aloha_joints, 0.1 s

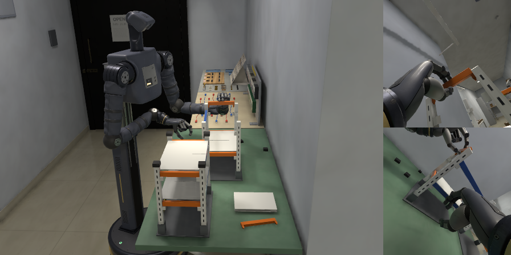R joints -4 16 -76 120 -62 -76 54, 306 33 152, 53 -8 -85, 82 32 48, 40, tips 15 20 124, 24 74 125, 6 74 125, -10 40 66, -22 39 60. L joints 1 16 7 89 144 -76 -98, 467 178 323, 39 -92 0, 1 0 -100, 15, tips 15 -32 124, 24 -62 125, 6 -62 125, -10 -43 56, -22 -42 51. Torso joints 859. Base. Camera 1168 -1580 903, -42 83 -36, 90 44 -4
[0.026, 0.284, 0.121, 1.555, 2.508, -1.327, -1.712, 0.16, 0.015, -0.032, 0.124, 0.024, -0.062, 0.125, 0.006, -0.062, 0.125, -0.010, -0.043, 0.056, -0.022, -0.042, 0.051, -0.071, 0.279, -1.332, 2.096, -1.089, -1.335, 0.944, 0.41, 0.015, 0.020, 0.124, 0.024, 0.074, 0.125, 0.006, 0.074, 0.125, -0.010, 0.040, 0.066, -0.022, 0.039, 0.060, 0.859, 0.000, 0.000, 0.000]

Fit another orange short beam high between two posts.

[0.029, 0.279, 0.116, 1.510, 2.508, -1.359, -1.741, 0.00, 0.017, -0.046, 0.119, 0.023, -0.055, 0.123, 0.006, -0.054, 0.122, -0.011, -0.042, 0.056, -0.021, -0.042, 0.051, -0.071, 0.279, -1.332, 2.096, -1.089, -1.335, 0.944, 0.41, 0.015, 0.019, 0.124, 0.024, 0.075, 0.125, 0.006, 0.075, 0.125, -0.010, 0.040, 0.066, -0.021, 0.039, 0.060, 0.859, 0.000, 0.000, 0.000]
